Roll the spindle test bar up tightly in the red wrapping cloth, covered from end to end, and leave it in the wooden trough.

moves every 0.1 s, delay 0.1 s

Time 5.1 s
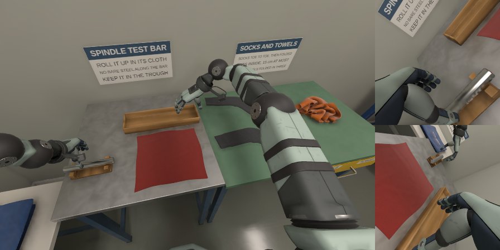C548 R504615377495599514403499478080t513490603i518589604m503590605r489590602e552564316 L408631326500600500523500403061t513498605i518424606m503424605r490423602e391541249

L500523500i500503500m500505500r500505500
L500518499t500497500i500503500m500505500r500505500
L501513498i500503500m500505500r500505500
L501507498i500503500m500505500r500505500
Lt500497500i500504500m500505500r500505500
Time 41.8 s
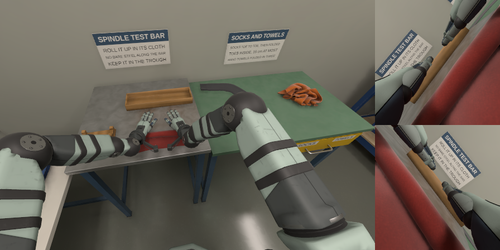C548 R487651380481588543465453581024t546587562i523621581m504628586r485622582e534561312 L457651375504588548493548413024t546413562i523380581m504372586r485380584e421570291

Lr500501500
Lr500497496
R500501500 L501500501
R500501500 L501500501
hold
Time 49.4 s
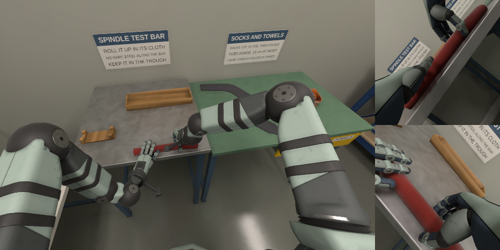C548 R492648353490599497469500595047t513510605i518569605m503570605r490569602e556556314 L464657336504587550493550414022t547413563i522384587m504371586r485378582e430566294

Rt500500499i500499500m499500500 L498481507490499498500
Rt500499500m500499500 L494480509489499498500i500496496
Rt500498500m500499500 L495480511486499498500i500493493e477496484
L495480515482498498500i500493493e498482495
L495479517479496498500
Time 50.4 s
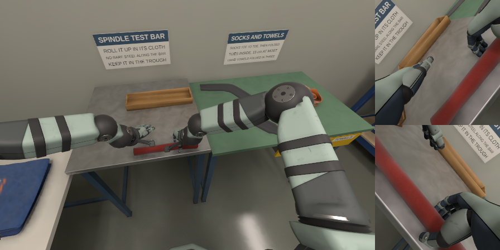C548 R492648353490599497469500595045t513511604i518568605m503568605r490569602e556556314 L460639347510599499503499400025t547413563i522379581m504372586r485378582e411554282

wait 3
Rm500501501
R501499498
L501499498
hold
hold
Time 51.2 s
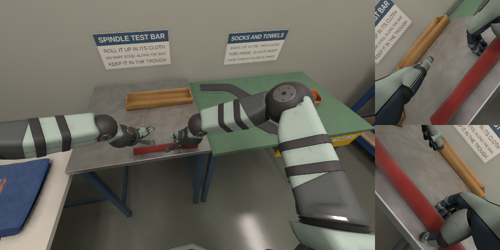C548 R492648353490599497469500595045t513511604i518568605m503569606r490569602e556556314 L460639347510599499503499400025t547413563i522379581m504372586r485378582e411554282

hold
Rm500500499 Lt501500500i500501501
Lt512510506i499505506m500503503r500501501
Lt519533520i497515514m500513511r501506507
R500499499 Lt508558534i496523518m500524516r503517514
Lt476575537i497523516m500528515r504523516
Lt451570523i498518510m500526509r503525514
Lr502515507
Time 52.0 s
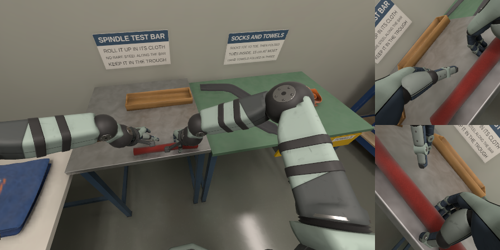C548 R492648353490599497470500595045t513511604i518568605m503569605r490569602e556556314 L460639347510599499503499400054t559464595i519401599m504394601r488393595e411554282

Lt474524498m500508501r501509503
Lt489509498
L501500499t496497500i500503501m500504500r500504501
L501502498t498492501i500506501m500507500r500506500
R500500499 L502505496501500500500t499488501i500509501m500509500r500509500
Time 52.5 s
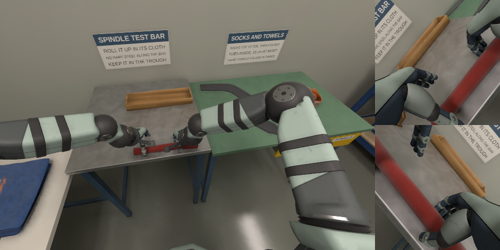C548 R492648353490599497469500595045t513511604i518568605m503569605r490569602e556556314 L460639347510599499503499400081t513510604i518411604m504410605r490410602e411554282

L503506495t500490500i500510500m500510500r500510500
R500501499 L503506496501499500500i500510500m500511500r500511500
L502507498t500497499i500505500m500511500r500507500
L501510498t500497498i500505500m500505500r500505500
R501501499m500500501 L500513499t499499499i500505500m500504500r500504500
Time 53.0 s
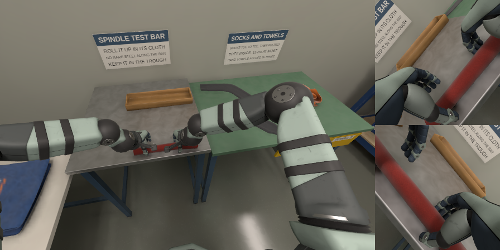C548 R491648353490599497470500595045t513511604i518568605m503568605r490569602e556556314 L461642346510599500504500400058t513496605i518425605m504426605r490425602e412556283

L500513499t500496500i500504500
L500510499t500496500m500503500
R501502499m500500501 L501508499t500499500m499500500
L501506499t500499500
R501503498 L501505499
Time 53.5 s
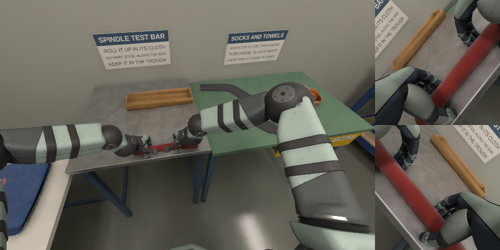C548 R492648353490599497469500595044t513511604i518568605m503568605r490569602e556556315 L461648346510599500504500400049t513492604i518430605m504430605r490429602e412560285

hold
L500502499m501500501
hold
hold
R501503497t500502500i500498500m500498501r500498500 L501502497t500498500i500502500m500502501r500503500
Rt500505500i500495500m500495500r500495500 Lt500495500i500505500m500505500r500505500
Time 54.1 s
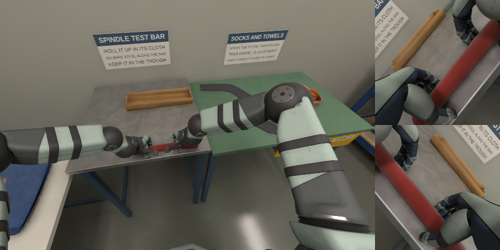C548 R491648353490599498470499595044t513511604i518568605m503568605r490569602e556556315 L461649346510599501504501400049t513492604i518430605m504431605r490429602e412560285

R501503496 L501502497r500505500
Rt500505500i500495500r500495500 Lt500495500i500505500m500505500r500505500
Rt500504500i500495500m500495500r500495500 Lt500496500i500505500m500504500r500505500
R501502498t500504500i500495500r500495500 Lt500496500i500505500m500504501r500505500
Rt500504500i500495500m500496501r500495500 Lt500496500i500505500m500504501r500505500
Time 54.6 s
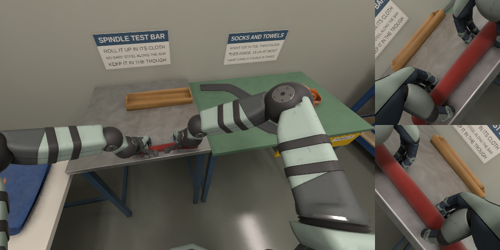C548 R491648353490599498470499595033t513517605i518561605m504564605r490561602e556556315 L461649346510599501504501400038t513486605i518437605m503435605r490437602e412560285

Rt500504500i500495500m500496501r500495500 Lt500496500i500505500m500504501r500505500
Rt500504500i500495500m500496501r500495500 L500502497t500496500i500505500m500505500r500505500
Rt500505500i500494500m500495500r500495500 Lt500496500i500506500m500505500r500505500
Rt500506500i500493500m500495500r500495500 Lt500496500i500506500m500505500r500505500
Rt500507499i500492499m500495500r500494500 Lt500495500i500507500m500505500r500505500
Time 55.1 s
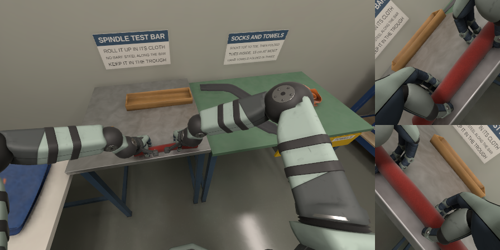C548 R491648353490599498470499595026t513519605i518557606m504560605r490554602e556556314 L461649346510599501504501400028t513481605i518442606m504440605r490444602e412560285

Rt500502499i500496499m500496500r500494500 Li500508499m500505500r500505500
Rm500496500r500493499 Lt500494500i500504499m500505500r500505500
Ri500497499m500496500r500492499 Lt500498499m500505500r500505500
Rm500496500r500492499 Lm500505500r500505500
Rt500503499m500496500r500497499 Lm500505500r500506499
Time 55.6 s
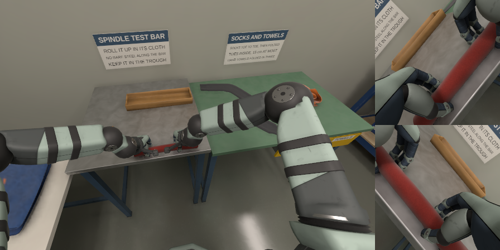C548 R491648353490599497469499595025t513516605i518555606m504553605r489550603e556556314 L461649346510599501504501400025t513482605i518444606m504445605r489450603e412560285

Rm500496500 Lm500505500r500507499
Rm500496500 Lt499497500m500505500r500507499
Rt500503500 Lt499497500m500505500r500507499
Rm500496501 Lm500506500r501507499
Lr501507499
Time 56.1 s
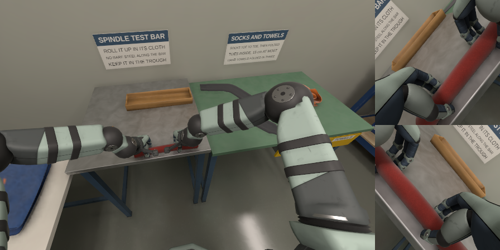C548 R491648353490599497469499595025t513515605i518554606m504551605r489549603e556556314 L461649346510599501504501400025t513485605i518446606m504449606r489456603e412560285

Rm500495500 Lm500506499
Rm500494500 Lm500507499
Lm500505499
Rt500511499i500496499m500497499r501498499 Lt500483497i499506498m500504498r501497499
Rt501523495i499490497m500494497r501496499 Lt501472493i499512496m500507496
Rt503533490i499485494m500491495r501495498 Lt502464488i499516494m500510495
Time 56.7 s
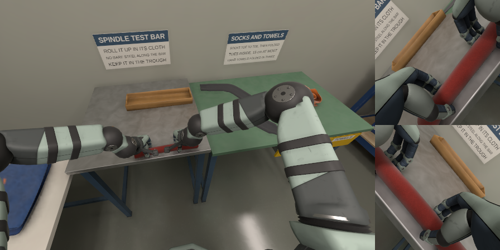C548 R491648353490599498469499595024t513514605i518552605m504550606r489549603e556556315 L461649346510599501504501400024t513485605i518447605m503450606r489457603e412560285

Rt503535488i499484493m500490495
hold
Li500517494
Ri500483494 Lm502512495
Lt502467488r500502499
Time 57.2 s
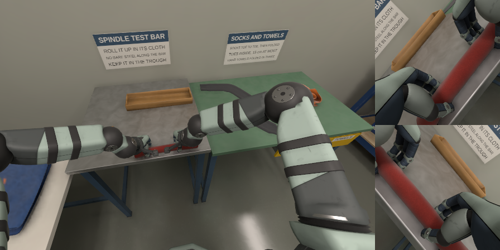C548 R491648353490599497469499595021t513517605i517552605m503550605r489549603e556556315 L462649346510599501504501400022t514483605i518447605m502449606r489454603e412560285

Lm501513495
Rm501489497
hold
Lt501467488
Rt502533488i498483493m501489496
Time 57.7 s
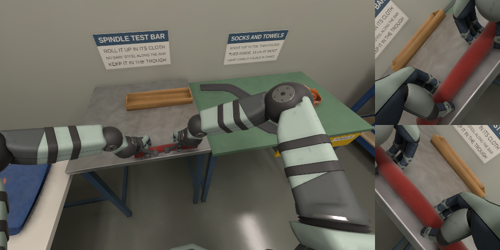C548 R491648353490599497469499595020t514518605i519552606m503549605r490548603e556556315 L461649346510599501504501400022t515483605i518447606m503449606r489455603e412560285

hold
hold
R501492498 L500492498
R501481499 L500481498
R501472503i498482493 L500471503t501467488i498518493e499487495
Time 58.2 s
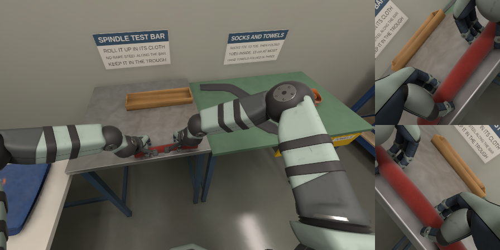C548 R492646352490599496469500595020t515518605i519552606m503549606r490548603e556555314 L461647345510599500504500400022t515482605i518447606m503448607r489455603e412559284

R501469507500501500500 L500469507m501514494r500502499e500488496
R501473519 L500474521500501500500i499519493
R500480533500502500500 L499480535
R500486542500503500500 L498486544500502500500
R500488545 L498488546501502500500t501467488m502515494r501502500
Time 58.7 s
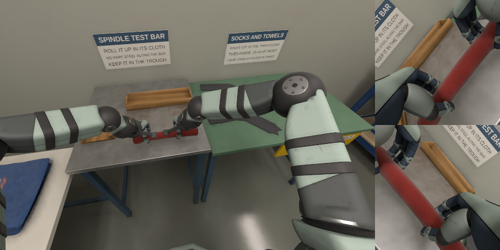C548 R491634363490599496471501596020t515518605i516552606m503549606r490549603e557549312 L461635356510599500502499400022t515482605i518446606m502448607r489455602e415554285

R501488545501502500500 L499488546501502500500
R501488541501503500500 L499488541
R501491524 L499491524501501500500r500503499
R501494508 L499495508i498520492
hold
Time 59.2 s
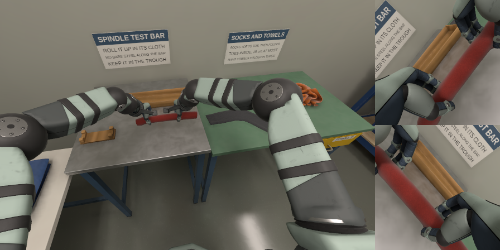C548 R491630381490599497474501597020t514518605i516552606m503549606r489549603e549553312 L461631375511599500499500400022t516481605i519446606m504448608r489455603e427557290

Rm501488495
R501497498
hold
B502500500
B508501500
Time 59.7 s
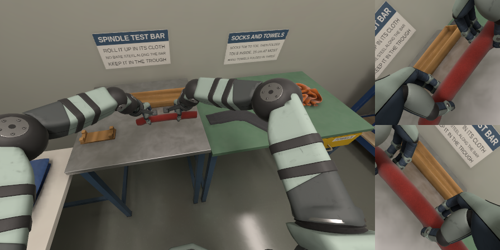C548 R491630381490599497474500597019t514518605i516552606m503549606r490549603e549553313 L461631376511599500499500400022t516481605i518446606m504448608r489455603e427557290

B517501500
B525502500
B533502501
B540503501
B544503500
